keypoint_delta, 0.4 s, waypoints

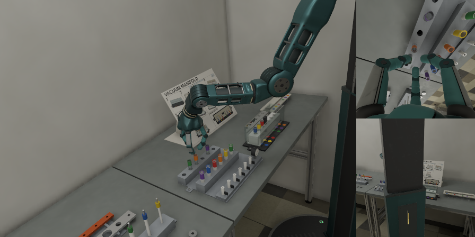R -20 553 921, 1 100 1, 69 0 -72, 26, tips 0 -22 152, 19 11 152, -18 11 152. Base. Camera 674, -6 41 91, 99 15 0

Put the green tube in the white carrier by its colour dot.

R477534485491499496505499498t500500500i500500500m500500500 B500500500
